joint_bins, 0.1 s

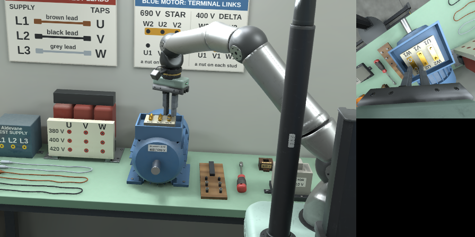R joints -68 40 -33 72 21 74 60, 441 458 244, 0 0 -100, 42 91 0, 17. Torso joints 513. Camera -1182 352 800, 94 5 -34, 6 -100 4

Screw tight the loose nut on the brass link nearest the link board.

132 126 136 129 123 126 86 40 128
